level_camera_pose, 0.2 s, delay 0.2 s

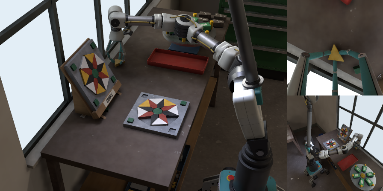R -157 1147 1814, 0 100 0, -31 0 -95, 33, tips 0 -24 199, 20 11 200, -20 11 199. Base. Camera 1974, -1 61 79, 100 1 0
R461787704500600500469500405033t500500500i500500500m500500500 B500500500

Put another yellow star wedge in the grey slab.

R469778686500600500451500413019t500506499i491495497m508496498
